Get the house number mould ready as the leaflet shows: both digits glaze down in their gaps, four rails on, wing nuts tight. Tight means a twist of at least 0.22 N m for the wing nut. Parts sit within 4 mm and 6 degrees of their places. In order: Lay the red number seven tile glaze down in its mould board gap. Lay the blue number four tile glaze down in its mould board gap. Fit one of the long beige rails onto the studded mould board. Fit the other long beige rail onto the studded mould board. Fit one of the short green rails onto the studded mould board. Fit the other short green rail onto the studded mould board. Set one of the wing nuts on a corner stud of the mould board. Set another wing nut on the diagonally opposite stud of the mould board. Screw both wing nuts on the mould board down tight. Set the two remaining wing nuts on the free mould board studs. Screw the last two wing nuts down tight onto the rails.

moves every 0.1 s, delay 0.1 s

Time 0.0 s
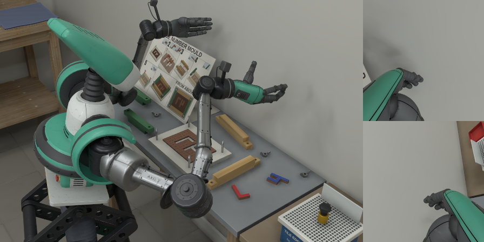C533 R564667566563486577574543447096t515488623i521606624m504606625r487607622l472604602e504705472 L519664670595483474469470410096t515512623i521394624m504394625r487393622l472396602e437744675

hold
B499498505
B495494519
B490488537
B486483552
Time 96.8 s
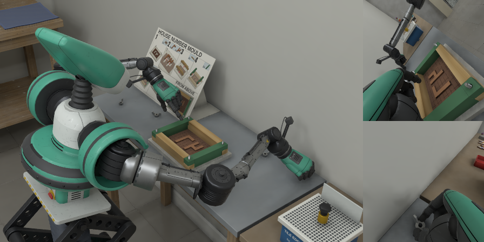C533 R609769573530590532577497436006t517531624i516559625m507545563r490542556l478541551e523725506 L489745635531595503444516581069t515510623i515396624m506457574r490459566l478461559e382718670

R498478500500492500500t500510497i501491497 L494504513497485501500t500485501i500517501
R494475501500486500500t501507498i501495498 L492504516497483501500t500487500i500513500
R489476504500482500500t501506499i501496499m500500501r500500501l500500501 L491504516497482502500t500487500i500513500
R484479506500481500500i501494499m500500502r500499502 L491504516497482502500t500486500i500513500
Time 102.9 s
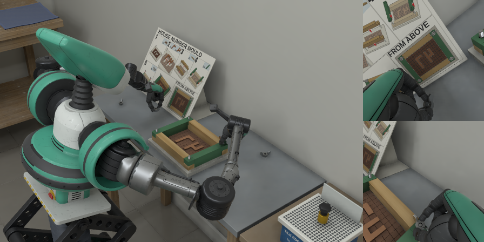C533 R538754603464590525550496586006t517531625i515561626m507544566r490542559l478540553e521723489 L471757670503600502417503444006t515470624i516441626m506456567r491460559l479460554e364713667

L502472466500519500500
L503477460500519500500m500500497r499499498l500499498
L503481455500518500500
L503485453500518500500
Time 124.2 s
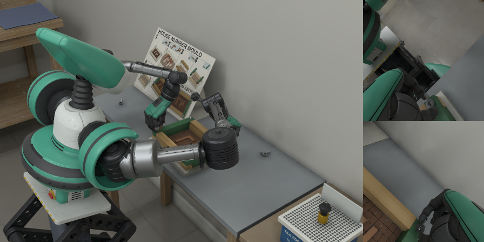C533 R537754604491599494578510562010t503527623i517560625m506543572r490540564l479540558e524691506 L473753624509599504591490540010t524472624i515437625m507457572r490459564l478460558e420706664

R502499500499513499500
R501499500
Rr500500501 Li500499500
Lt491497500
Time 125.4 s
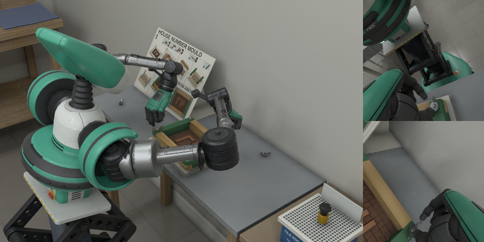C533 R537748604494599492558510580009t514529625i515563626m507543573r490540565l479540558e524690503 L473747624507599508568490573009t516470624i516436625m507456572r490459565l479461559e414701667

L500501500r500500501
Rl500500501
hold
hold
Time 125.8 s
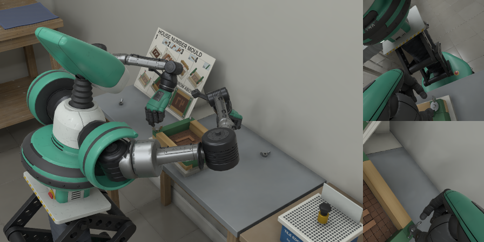C533 R538748604494599492558510581010t515529625i515565626m507544574r490540566l479539559e524690503 L473747624507599508568490573010t515471624i515435625m507456574r490459566l479461560e414701667

L499499500
L500499500
L500499500
hold
L500499500500499500500t500503500i500498500
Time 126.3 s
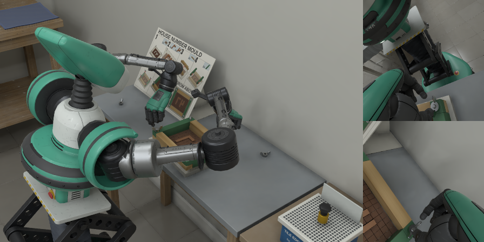C533 R538748604494599492558510581010t515529625i515565626m507544574r490540566l479539560e524690503 L473747624507599508568490573010t515471624i515435625m507456574r490459566l479461560e414701667

R505494500501498499500t500494500i500506500 L499497501500495500500t500507500i500493500
R513487500502496499500t500493500i500507500 L498493503499489499500
R527490500503494499500 L496492506498484499500
R541498500504493498500 L494493509498482500500
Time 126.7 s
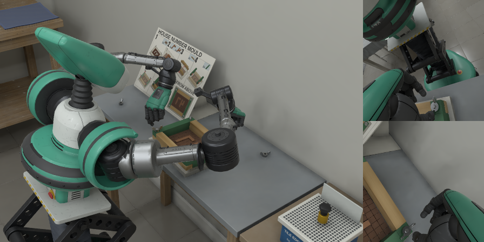C533 R544744604495600494554508584019t515523625i515571626m507544574r490540566l479539560e524691502 L472745625507600507556490582020t515477624i516429625m507456574r490459566l479461560e410701668

R549508500504493498500 L492495513499482500500e478498506
R551514500504494498500 L491497517499482500500e474496506
R546518500503494498500 L488498520498482499500
R541519500503494498500 L486498523498482499500
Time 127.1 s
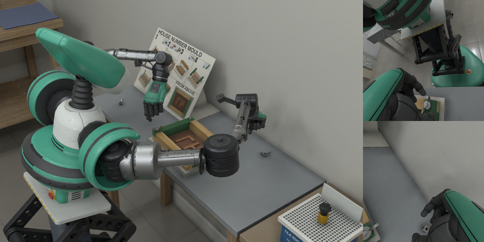C533 R565750604498600498545502589020t515522625i515572626m507544574r490540566l479539560e525697504 L468743632505600507532492594021t515478624i516428625m507456574r490459566l479461560e398700671

R533519501503495498500e501513511 L484499526499483500500
R527520500503496498500e501512510 L483501528499483500500
R519519500503496498500e501512508 L482502529499482500500
R511518499502496498500 L481503531498482500500
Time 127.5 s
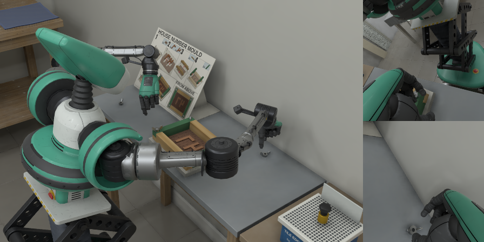C533 R577759604500600502539498592020t515522625i515572626m507544574r490540566l479539560e526703509 L461744644504600506506494600021t515478624i516428625m507456574r490459566l479461560e383702671

R505510500 L480503533498482499500
R501504500 L479504534499482500500
L479505534499482500500
L479506534499482500500
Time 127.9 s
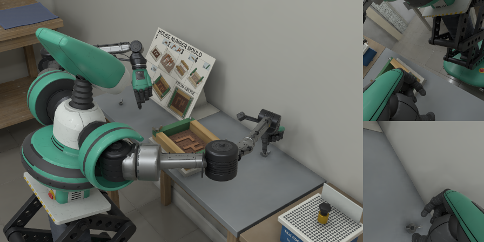C533 R578761604501600503537497593020t515522625i515572626m507544574r490540566l479539560e526705509 L453745658503600504478497598021t515478624i516428625m507456574r490459566l479461560e369703669

L479506534499483500500
L479507534499483500500
L480508533499482500500
L480508533499482499500
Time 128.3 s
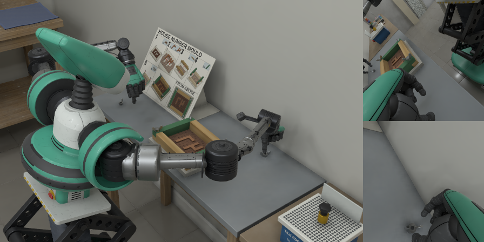C533 R578761604501600503537497593020t515522625i515572626m507544574r490540566l479539560e526705509 L444749673502600503453499588021t515478624i516428625m507456574r490459566l479461560e358705665

L481508531499482499500
L481508530499482500500
L483509528499482500500
L484509526499483500500
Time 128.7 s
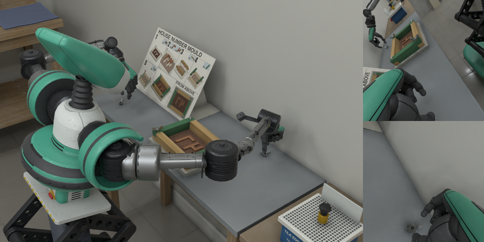C533 R578761604501600503537497593020t515522625i515572626m507544574r490540566l479539560e526705509 L436752686503600501431501572021t515478624i516428625m507456574r490459566l479461560e351705662

L486509523499483500500
L487510520499482500500
L489510517500482500500
L491509514500482499500
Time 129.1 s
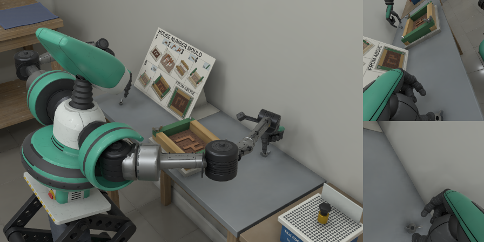C533 R578761604501600503537497593020t515522625i515572626m507544574r490540566l479539560e526705509 L431757695502600500414502552021t515478624i516428625m507456574r490459566l479461560e347705659

L493509510499482499500
L495509507499482499500e489503492
L498506503499488500500
L500502500500495500500
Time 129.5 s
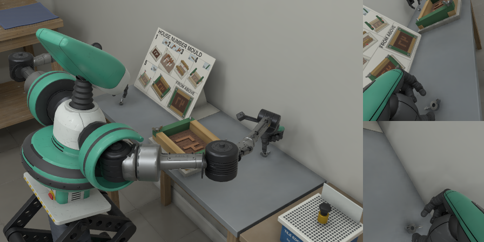C533 R578762604501600503537497593020t515522625i515572626m507544574r490540566l479539560e526706509 L429761698503600498405503530021t515478624i516428625m507456574r490459566l479461560e343706656

hold
hold
hold
L500500500
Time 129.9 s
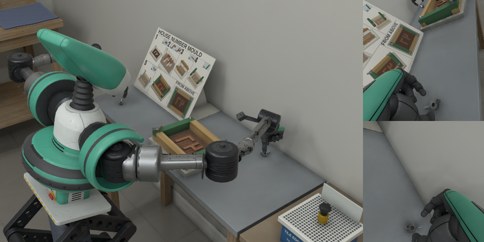C533 R578761604501600503537497593020t515522625i515572626m507544574r490540566l479539560e526706509 L429760698503600499404504529021t515478624i516428625m507456574r490459566l479461560e342705656

hold
R500500500 L500501500
R500500500
L500500500
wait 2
R500510500500499500500 L503509499500501500500
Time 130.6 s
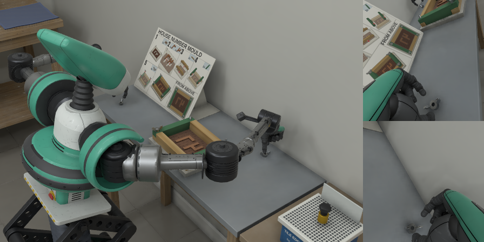C533 R578762604501600503537497593020t515522625i515572626m507544574r490540566l479539560e526706509 L429761698503600499404504529021t515478624i516428625m507456574r490459566l479461560e342705656

R500520500e499507504 L505519499500502500500
R501522500e498507503 L504521500
R501515500e499505502 L502515500
R499509499 L500509499
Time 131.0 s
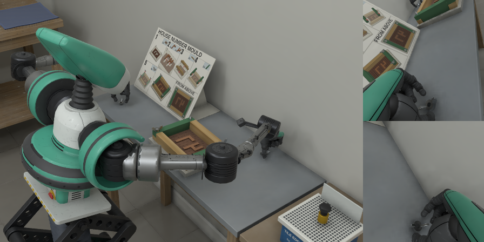C533 R579769604501600503536497593021t515522625i515572626m507544574r490540566l479539560e526709510 L431768698503600499405504530021t515478624i516428625m507456574r490459566l479461560e344705657

R499503499
L500500500
hold
Rt501503500i500497500 Lt500498500i500501500
R500502500t501506500i500494500 Lt500496500i500503500
R500501500
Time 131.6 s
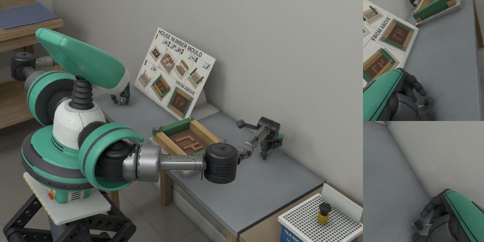C533 R579769604501600503536497593019t515523624i515570626m507544574r490540566l479539560e526709510 L431769698503600499405504530020t515477624i516429625m507456574r490459566l479461560e344705657

Rt500506500i500494500 Lt500496500i500503500
Rt500505500i500494500 Lt500497500i500503500
Rt500506500i500494500 Lt500497500i500503500
Rt500506500i500494500 Lt499497500i499503500
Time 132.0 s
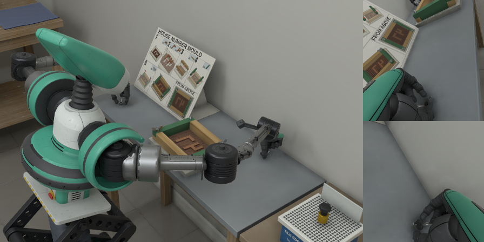C533 R579769604501600503536497593011t515527625i515563626m507543574r490540566l479539560e526709510 L431769698503600499405504530013t515473624i516432625m507456574r490459566l479461560e344705657

Rt500507500i501494500 Lt499497500i499503500
Rt500503499i500497499 Lt500497500i500503500
Rt500507498i501494498m500500499r500500499l500500499 Lt500497500i500504500
Rt501512496i502490496m500500497r500500497l500500497 Lt500497500i500504500
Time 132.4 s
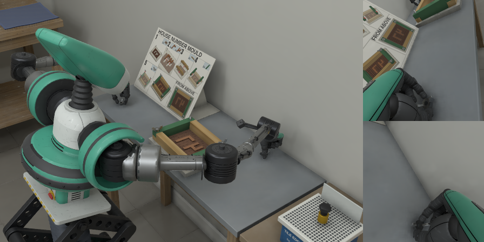C533 R579769604501600503536497593007t515529625i515560626m507543574r490540566l479539560e526709510 L431769698503600499405504530009t515469624i515436625m507456574r490459566l479461560e344705657

Rt501514496i502488496l501500497 Lt501500500i500501500
Rm500500497r500500497 Lt501496499i501504499m500500499r500500499l500500499
Rt501514496m500500497r500500497l501501497 Lt501491497i501508497m500500497r500500497l500500497
Ri502488496m500500497 Lt501489497i502510497l501500497
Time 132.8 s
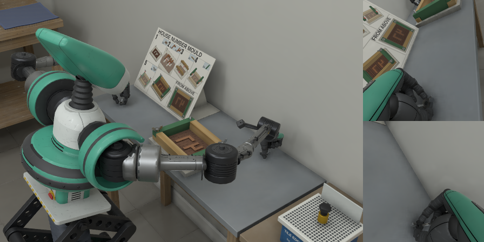C533 R579769604501600503536497593006t515530625i516559625m507544571r491540563l479539557e526709510 L431769698503600499405504530008t515469624i515437625m507456573r490459566l478461559e344705657

R500499500501499500500m500500497r500500497 L500498500t500490497i501509497m500500497r500500497
R499489500501496500500m500500497r499500497l500500498 L501488500500498500500t500490497i501510497m500500497r500500497l501499498
R497478499500493500500 L504476498500494500500t500493498i501506498m500500497l501500498
R491470496500488500500m500500497r500501497l500500498 L512469491500489500500t500496499i500503499m500500497r500500497l500500498
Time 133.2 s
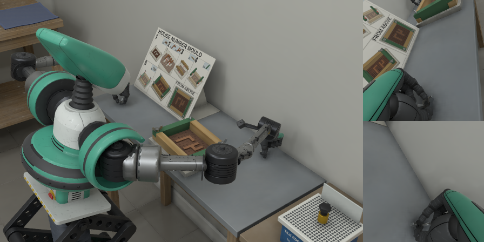C533 R578766604501600504533496594006t515531625i516559626m507544567r490540559l479540554e526708510 L431766698503600499404503528006t515468624i515438625m507456569r490459562l479460556e343705657

R483469493500484500500 L522467484500485499500m500500497l500500498e493501497
R474472491500482500500m500500497l500501498 L532470478500484499500r500499498
R466476489500481500500 L538475474500485499500i501505499l500499499
R459480487500481501500m500501498r499501499e498493477 L541481471500486500500
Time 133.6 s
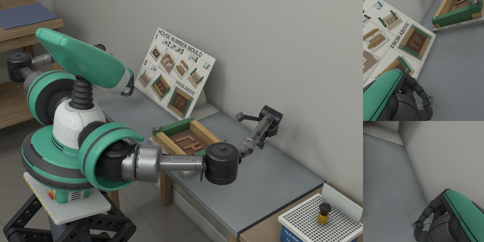C533 R569754601501600504509496599006t515531625i516559626m507544564r491541557l479540552e526705503 L441753691504600500400504507007t515468624i515437625m507456566r490459559l479460554e343705656

R454481485500481501500e497492475 L542484471500487500500
R450484484500481501500 L543487470499488499500m500500501
R449487483499482501500 L543489470499488499500
R448490483499482501500 L543491470500488499500
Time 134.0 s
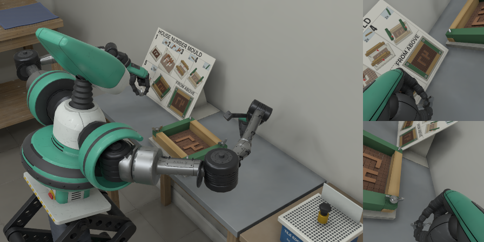C533 R549747595500600504481496598006t515531625i516559626m507545563r490542556l478541551e524703492 L459747678504600500401504488007t515468624i516437625m507456566r490459559l479459553e353705663

R448492483500482501500e495498481 L543493469500488499500
R447495483500482501500e495498483 L544494469499488500500
R448496484500482501500e495499486 L544495469499488500500e549495515
R451500484499481501500 L543497470500488499500e551495511
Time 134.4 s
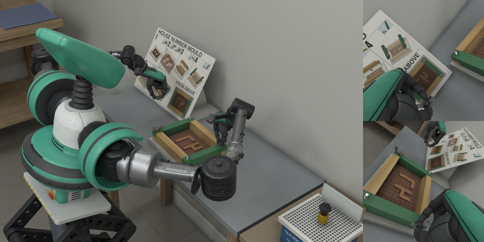C533 R527744588499600504456496590006t515531625i516559626m507545563r490542556l478541551e522703484 L478744665503600501404503471007t515468624i516437625m507456567r490459559l479459553e372704670

R455502485499481501500 L542499470500488499500t501495499e553496507
R462505488499481501500 L539502472500487500500t501494499i501507499m500500499e554498503
R469506490500481501500 L536502475500487500500t501496499i500504499e550497499
R477510493500481501500 L531505478500487499500
